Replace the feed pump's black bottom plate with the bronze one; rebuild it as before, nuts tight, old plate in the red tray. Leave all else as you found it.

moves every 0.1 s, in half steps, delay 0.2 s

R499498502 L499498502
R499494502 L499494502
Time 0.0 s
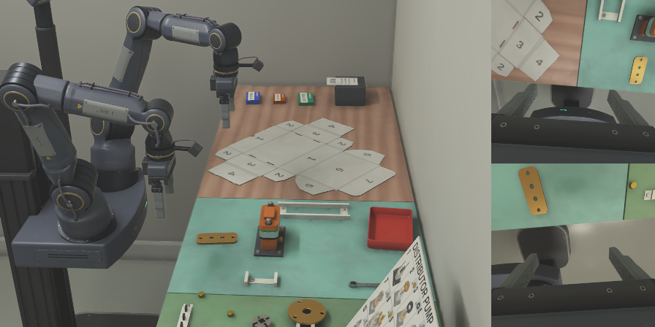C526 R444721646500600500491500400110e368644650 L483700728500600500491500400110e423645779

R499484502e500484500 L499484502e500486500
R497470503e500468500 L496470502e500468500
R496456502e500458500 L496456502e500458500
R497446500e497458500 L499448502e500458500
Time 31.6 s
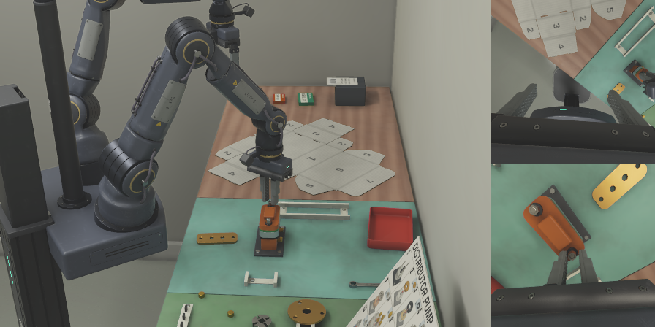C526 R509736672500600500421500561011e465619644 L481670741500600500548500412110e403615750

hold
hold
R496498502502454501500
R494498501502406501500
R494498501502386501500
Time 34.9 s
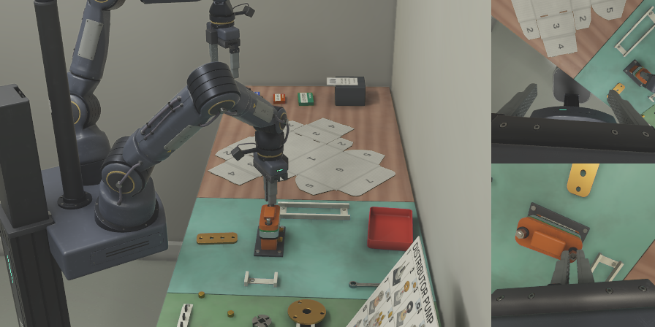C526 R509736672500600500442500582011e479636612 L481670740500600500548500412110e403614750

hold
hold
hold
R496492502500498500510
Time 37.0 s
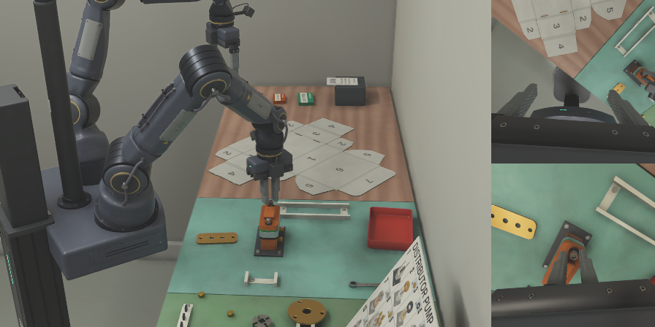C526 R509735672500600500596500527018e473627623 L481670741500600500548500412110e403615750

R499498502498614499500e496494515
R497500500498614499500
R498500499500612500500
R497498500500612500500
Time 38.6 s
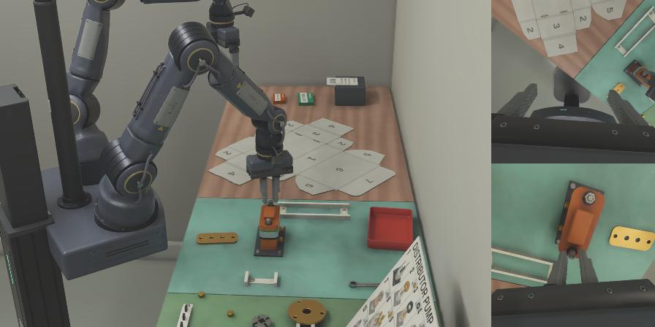C526 R509736672499600500400499494018e467620640 L481670741500600500548500412110e403614750

R497498500500588500500
R497498500500542500500
hold
hold
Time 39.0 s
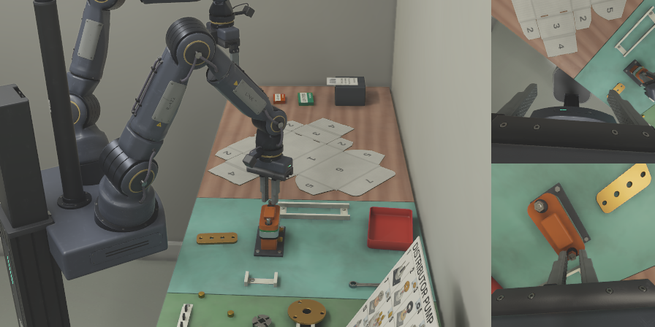C526 R509736672499600500420499559018e465619644 L481670741500600500548500412110e403614750

R497500500498500499482
hold
hold
R498498499
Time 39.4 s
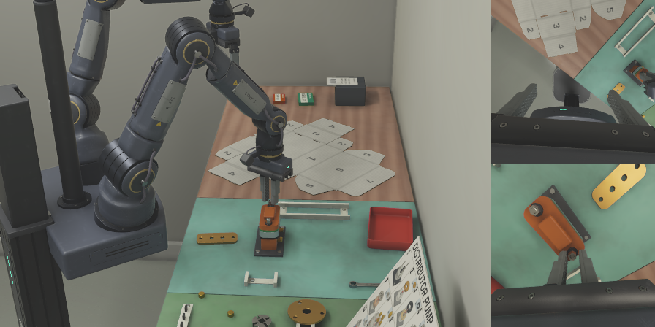C526 R509736672500600500421500561018e465619644 L481670741500600500548500412110e403614750

hold
hold
hold
hold
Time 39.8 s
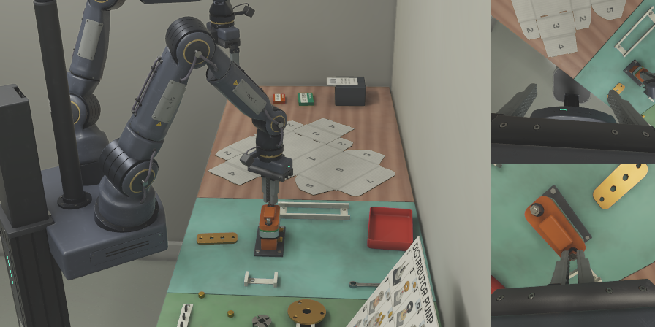C526 R509736672500600500421500561011e465619644 L481670741500600500548500412110e403614750

R496498502502452501500
R496498502502406501500
R496498502500386500500
R496498502500384500500
R496496502502384501500
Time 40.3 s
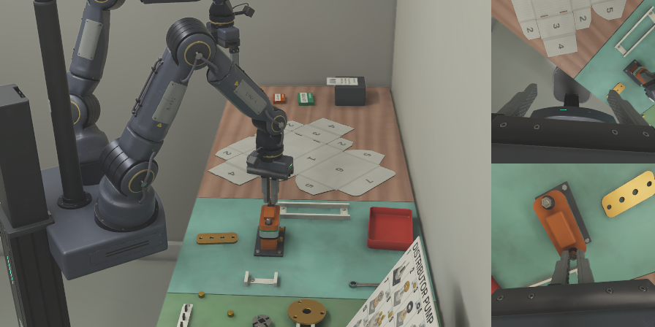C526 R509736672500600500403500523011e467619641 L481670741500600500548500412110e403614750

R496496502502384501500e511510470
R494496501500384500500
R494496501500384500500
R494496501499384502500
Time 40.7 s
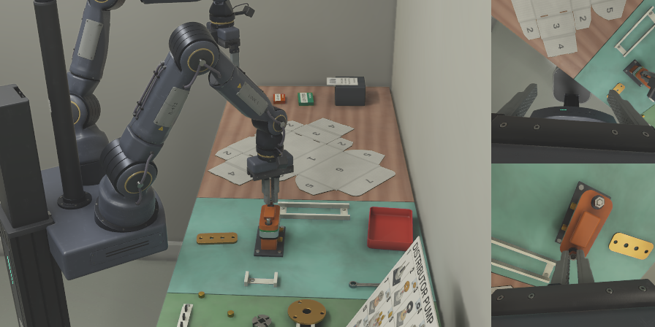C526 R510736672500600500418500443011e468621635 L481670741500600500548500412110e403615750

R494496501499386502500
R494496501499386502500
R494496501500386500500
R494498501500386500500
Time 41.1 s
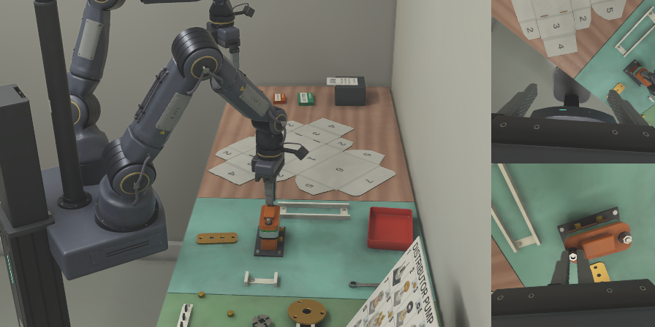C526 R510736672500600500488500401011e470622632 L481670741500600500548500412110e403614750

R494498501499386502500e513514477
R494498501499386502500
R496498499500386503500
R496498499500388500500
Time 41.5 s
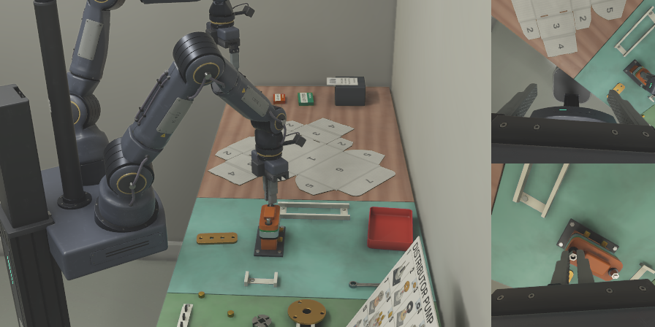C526 R509735672501600500566499425011e472624627 L481670741500600500548500412110e403615750

R496498499500386500500
R497498500500384500500
R497500500499388502500
R497498500500384500500
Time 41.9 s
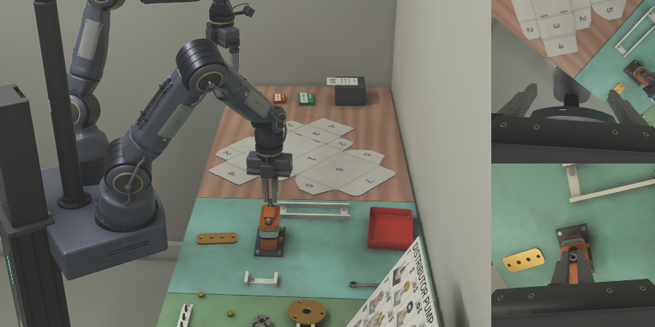C526 R509735672500600500600500498011e473626623 L481670741500600500548500412110e403615750

R497498500500384500500e512518476
R497498500500388500500
R497498500500388500500
R497498500500386500500
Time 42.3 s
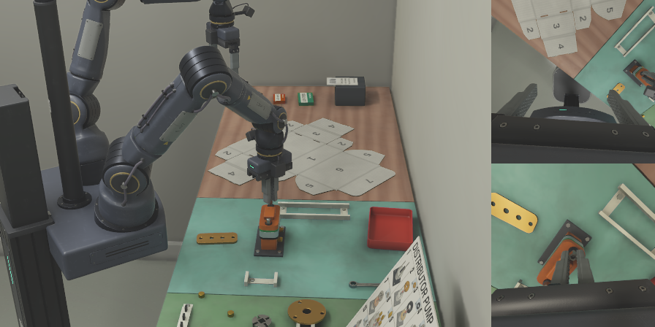C526 R509735672500600500568500574011e475630619 L481670741500600500548500412110e403615750

R497498500500384500500
R497498500500384500500
R497498500500388500500e512522476
R497498500500386500500
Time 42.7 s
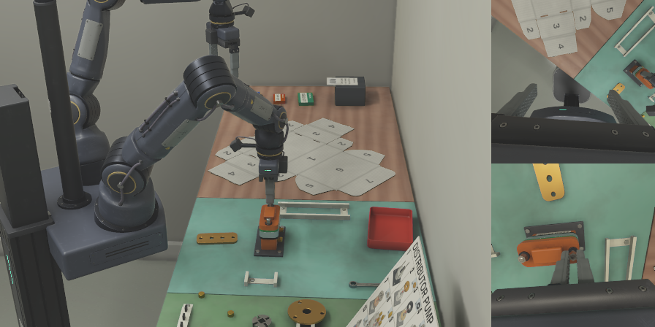C526 R509735672500600500491500600011e477633615 L481670741500600500548500412110e403615750

R497498500502394501500
R497498500502432501500
R497498500500476500500
hold
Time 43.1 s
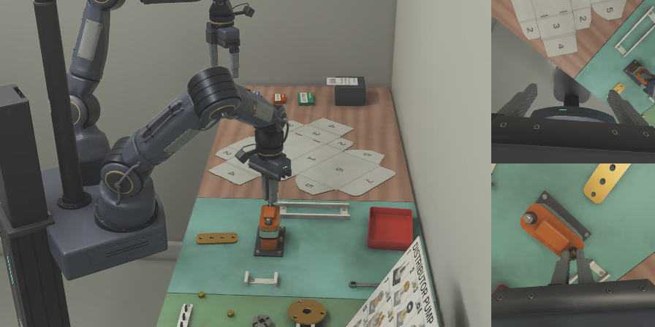C526 R509735672499600500423500564011e479637611 L481670741500600500548500412110e403615750

hold
R497482500500506500500
R494468498500518500500
R485466480501552498500
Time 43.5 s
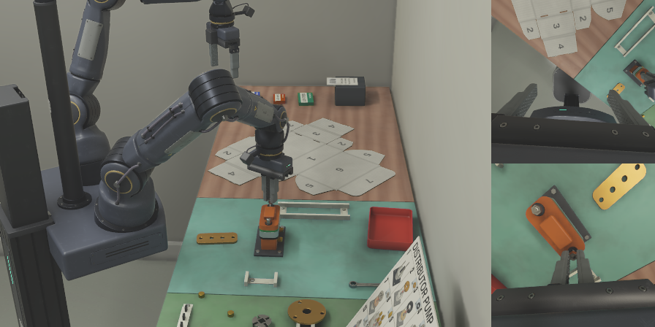C526 R509735672500600500421500561011e479636611 L481670741500600500548500412110e403615750

R473476463500584500500
R468486451500602500500
R466496450500604500500
R466502450500606500500
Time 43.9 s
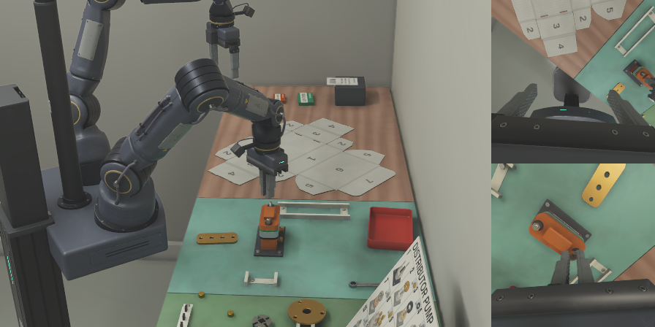C526 R506729666500600500455500589011e468628611 L481670741500600500548500412110e403615750

R468506451499604502500
R468508451499604502500
R466512450500606500500
R468514451498604499500
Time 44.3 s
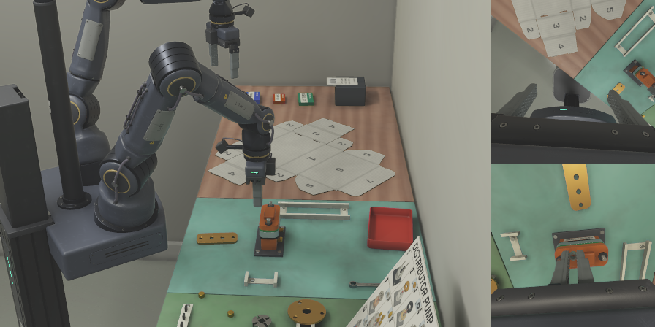C526 R500730655500600500531500595011e456621612 L481670741500600500548500412110e403615750

R468518451498608499500
R470522455500608500500
R470524455500606500500
R473528457500604500500
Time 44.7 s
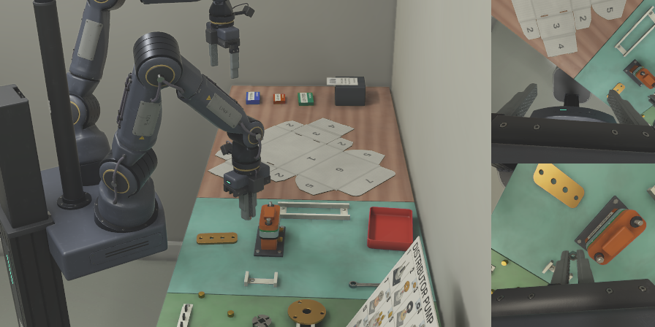C526 R493734645500600500589500546011e449617614 L481670741500600500548500412110e403615750

R473534460500606500500
R475538464500604500500e518510487
R479544468499606502500e528516484
R483548476500604500500e540520489
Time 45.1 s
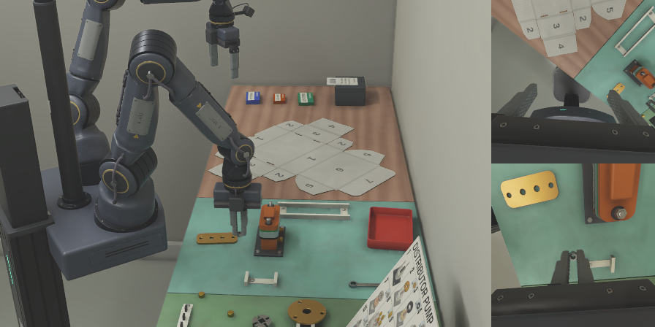C526 R488741636500600500595500470011e450618613 L481670741500600500548500412110e403615750

R487554484500602500500
R492552491498576499500
R495550496498548499500
R497534500500524500500
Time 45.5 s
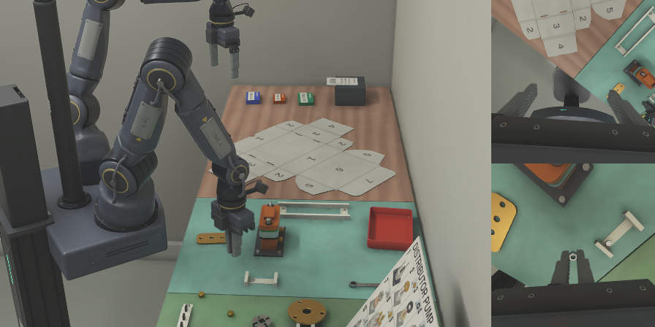C526 R485752631500600500550500414011e461623612 L481670741500600500548500412110e403614750

R497518500500508500512
R497506500
hold
hold
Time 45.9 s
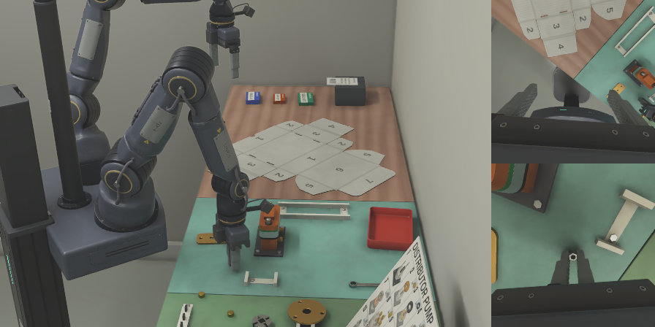C526 R485759631500600500537500407011e467626613 L481670741500600500548500412110e403614750

hold
R499498502
hold
hold
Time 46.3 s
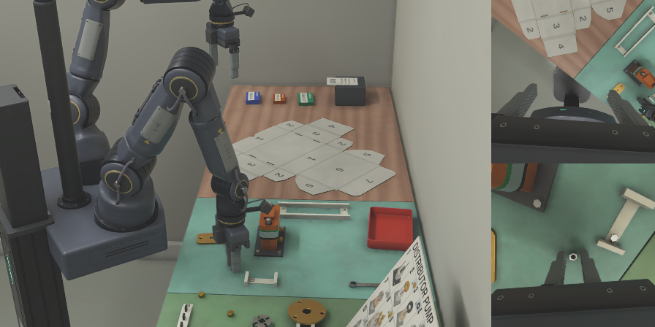C526 R485759631500600500537500407023e467626613 L481670741500600500548500412110e403614750

hold
R497482500
R497464500500506500497
R500448503502540501500
R508440509503574500500
R515438517503594500500
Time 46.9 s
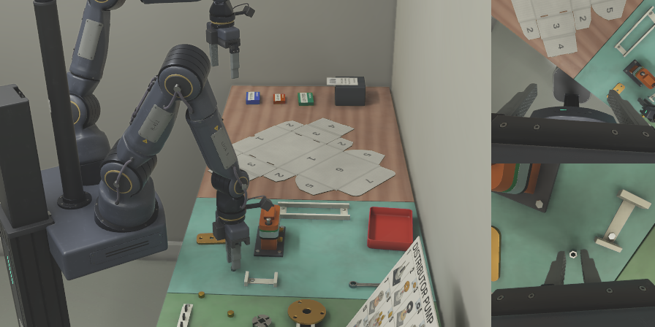C526 R485754631500600500532500405023e459622613 L481670741500600500548500412110e403614750

R522444523504598501500
R529450528504600501500
R532454531505600504500
R539458534505602504500
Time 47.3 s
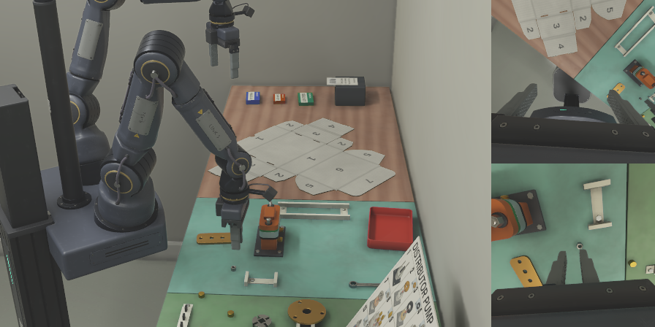C526 R489741635500600502465502406020e450617616 L481670741500600500548500412110e403615750

R541464535505600504500
R541470538503600505500
R544472541503604505500
R540484537503600505500e527510504
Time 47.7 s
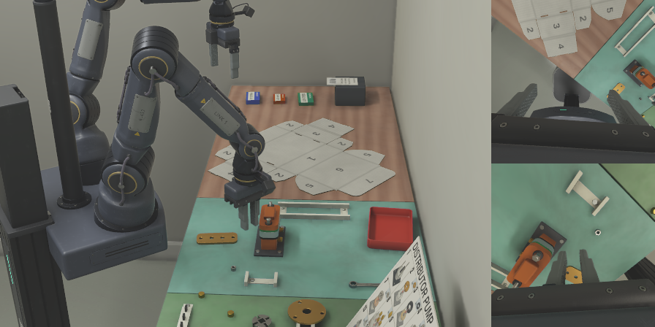C526 R498733642500600505410502456020e451616618 L481670741500600500548500412110e403615750

R535492533503602505500e530510504
R522502520503598505500
R511506512503590505500
R502506504503556503500
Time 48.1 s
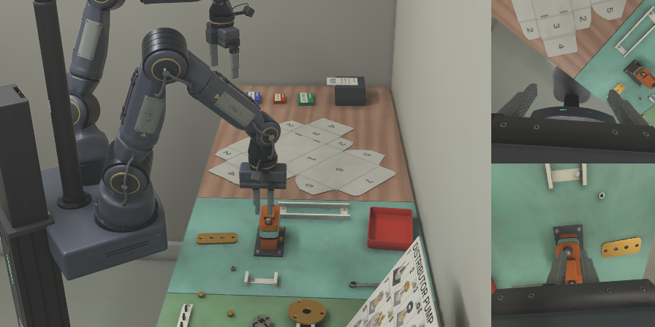C526 R506730650500600507404498528020e456618619 L481670741500600500548500412110e403614750

R499502502502522501500
hold
hold
R497512500500496497500
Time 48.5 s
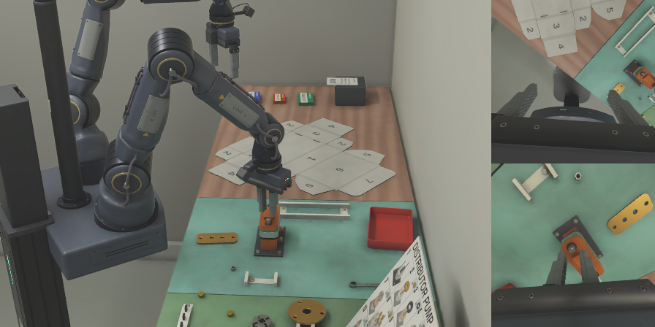C526 R507732651500600509419495559020e457618620 L481670741500600500548500412110e403614750

R497524500
R497526500
R499518502
R497510500
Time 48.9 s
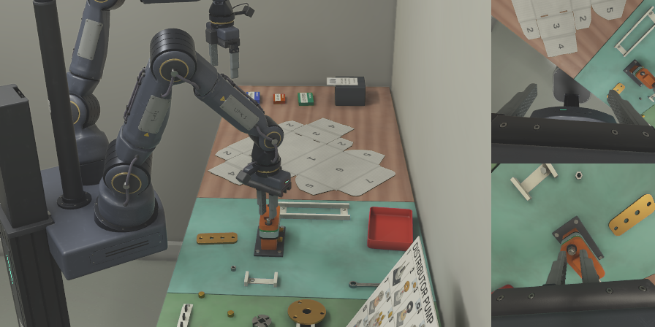C526 R507735651501600509418496557020e460619620 L481670741500600500548500412110e403614750

hold
hold
R497498500500500500480
hold
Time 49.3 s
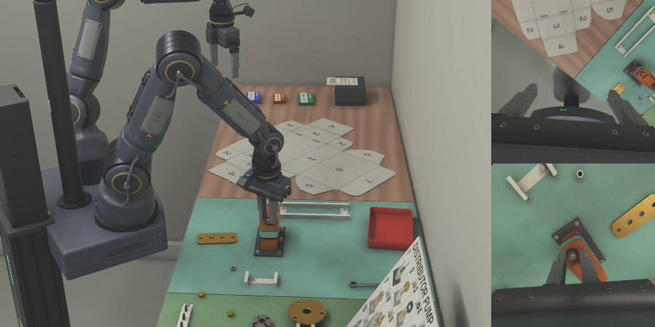C526 R507737651501600509418496557020e461620621 L481670741500600500548500412110e403614750

hold
hold
hold
hold
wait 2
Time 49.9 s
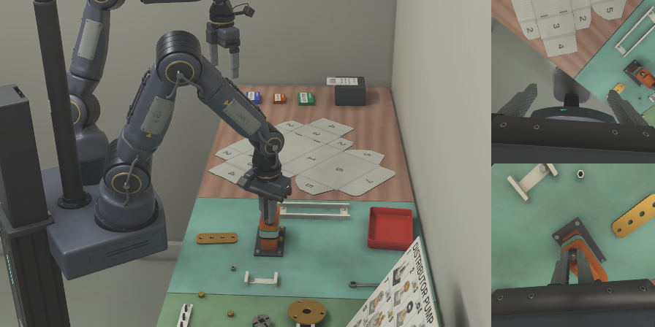C526 R507737650501600509418496557011e461620621 L481670741500600500548500412110e403614750

R496498502500454497500
R496498502499410492500
R496498502499392489500
R496498502499392489500
R496498502499390492500
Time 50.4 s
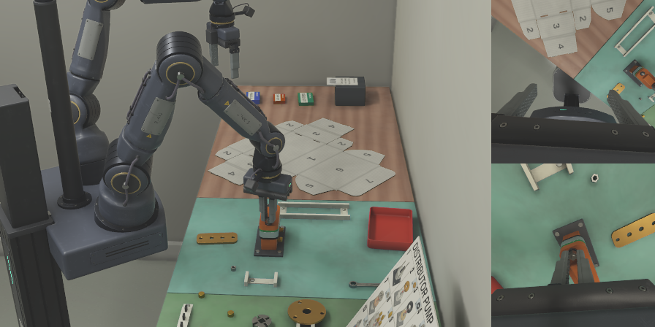C526 R507737650501600509402499520011e461620619 L481670740500600500548500412110e403614750

R496498502499388489500e502510481
R496498502499388489500
R496498502502388488500
R496498502500392490500
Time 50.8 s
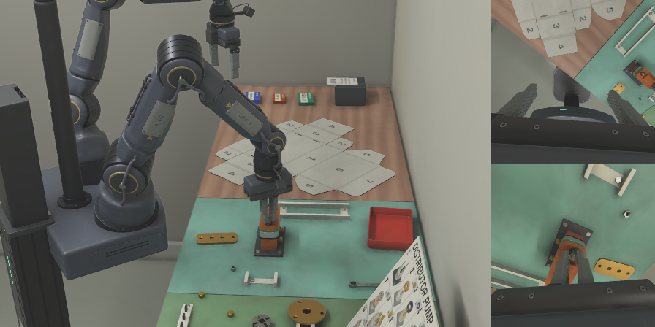C526 R507737650500600508418505444011e462622616 L481670741500600500548500412110e403615750

R496498502500390490500
R496498502500390490500
R496498502500390490500
R494498501500392490500e501510480
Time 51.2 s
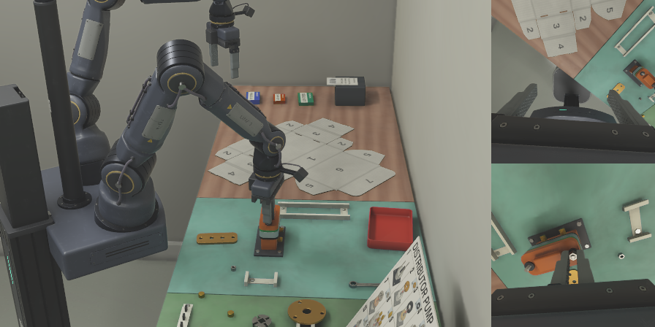C526 R507737651500600508483508402011e462623613 L481670741500600500548500412110e403614750

R494498501500392490500
R494498501500388490500
R494498501500388490500
R494498501500390490500
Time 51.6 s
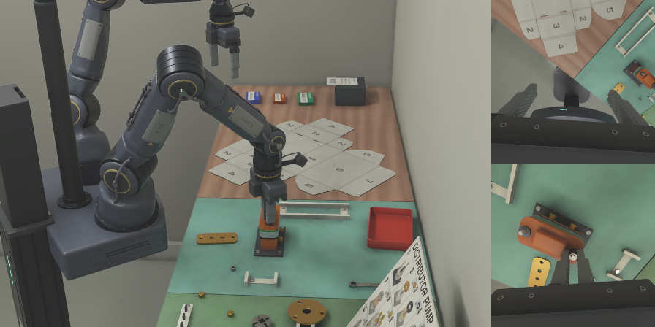C526 R507737651500600508559507420011e462625610 L481670741500600500548500412110e403615750

R496498499499392489500e503514477
R496498499499390489500
R496498499499388489500
R497498500499388489500
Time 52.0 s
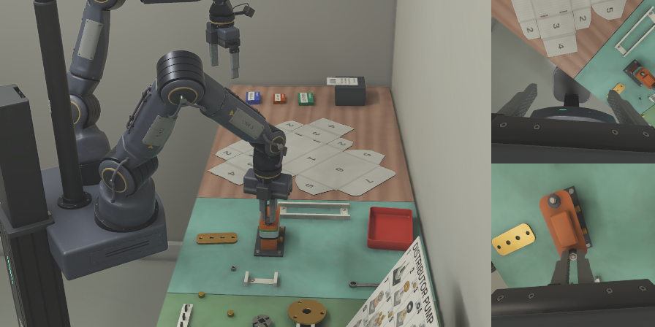C526 R507737651500600509599501485011e463627605 L481670741500600500548500412110e403614750

R497498500497390487500
R497498500499392489500e502520476
R497498500499392489500
R497498500502388488500
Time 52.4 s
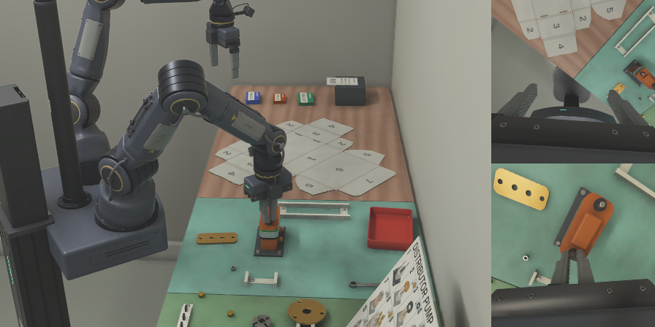C526 R507737651500600508579495561011e464631601 L481670741500600500548500412110e403615750

R497498500502388488500
R497498500502390488500e505526468
R497498500502392488500
R497498500500394490500
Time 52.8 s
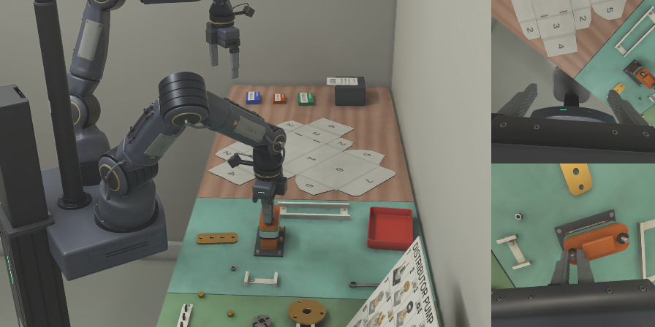C526 R507737651500600508509492599011e465636595 L481670741500600500548500412110e403615750

R497498500500400490510
R497498500501436493507e502522481
R497496500501476496500
hold
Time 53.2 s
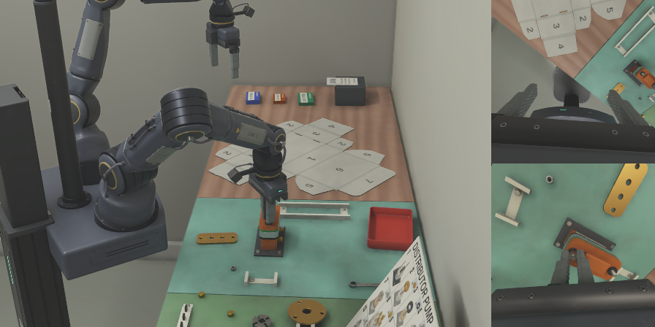C526 R507737650500600509440493580011e466641590 L481670741500600500548500412110e403614750

hold
hold
hold
hold
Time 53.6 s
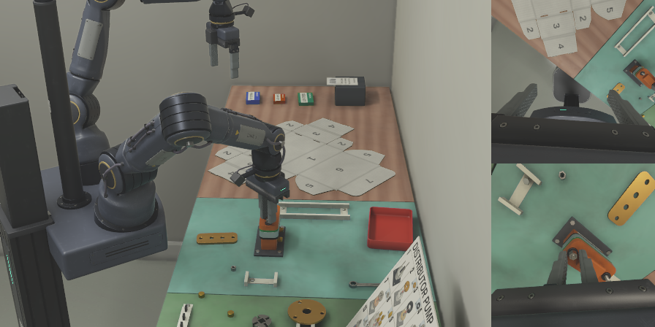C526 R507736650501600509436494577018e465641590 L481670741500600500548500412110e403614750

R496498502499546504500
R496498502501594508500
R499498502501612508500
R497498500501614508500e496474527
R497498500500614510500
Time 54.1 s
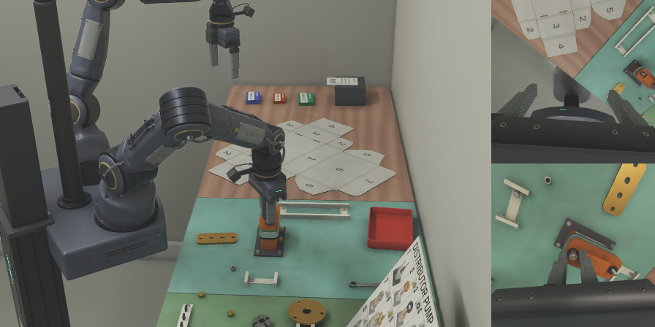C526 R507737651501600509475492596018e464636595 L481670741500600500548500412110e403614750

R497498500501614511500
R499498502502614510500
R499498502501612508500
R497498500500612510500e498484522
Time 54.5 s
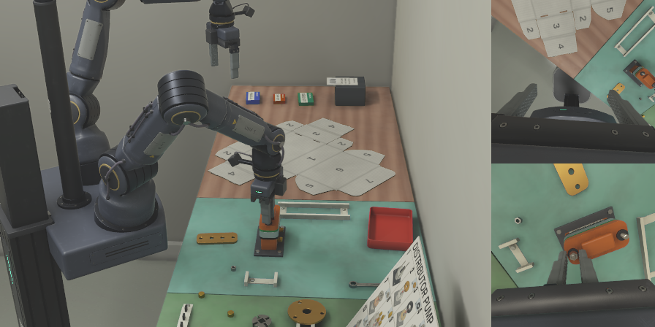C526 R507737651500600509555492583018e463631600 L481670741500600500548500412110e403614750

R497498500500614510500
R497498500501612508500
R497498500501612508500
R497498500502614510500
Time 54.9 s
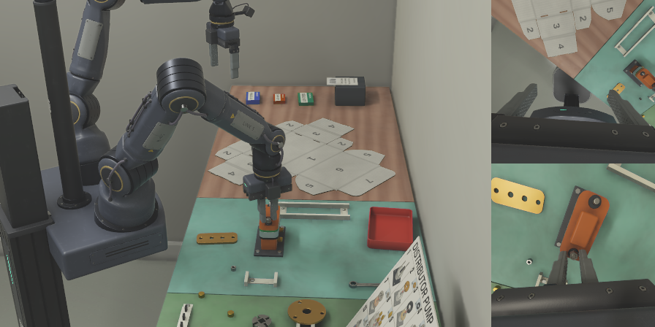C526 R507737651501600508599498515018e463627606 L481670741500600500548500412110e403615750

R497498500502612510500e500492513
R497498500500612510500
R497498500501616511500
R499498502502616510500
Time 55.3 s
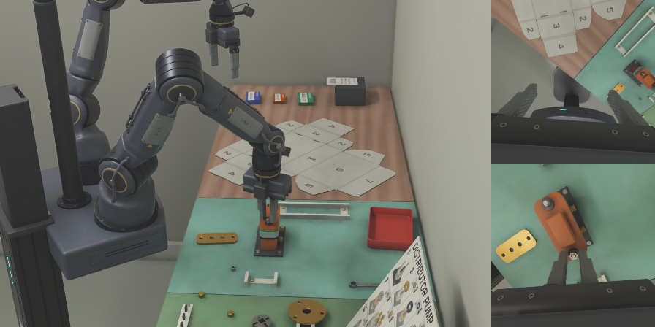C526 R507737650501600509578505437018e462625609 L481670741500600500548500412110e403614750

R497498500501612508500
R497498500500612510500
R497498500501612511500e501498511
R497500500502612510500
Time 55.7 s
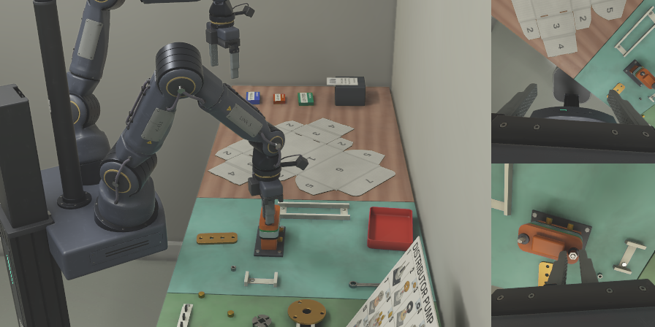C526 R507737651501600509504509400018e462622613 L481670741500600500548500412110e403614750

R497500500501612508500
R499498502500612510500
R499498502500614510500
R497498500501612508500
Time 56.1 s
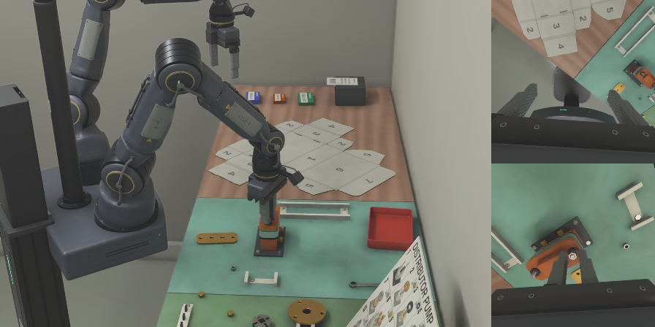C526 R507737651501600509429507430018e461621616 L481670741500600500548500412110e403615750

R497498500501616508500
R497498500502612510500e499498507
R497498500502614510500
R497500500501614508500
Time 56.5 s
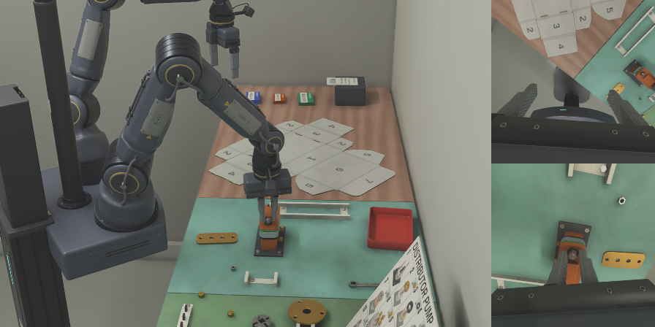C526 R507737651501600509400500506018e461620619 L481670741500600500548500412110e403615750

R497500500501606508482
R497500500501568506500
hold
hold
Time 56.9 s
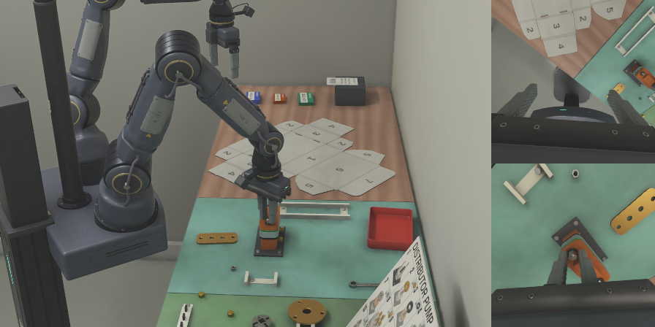C526 R507737650501600509434494574018e461619622 L481670741500600500548500412110e403615750

hold
hold
hold
hold
R497498500500454497500
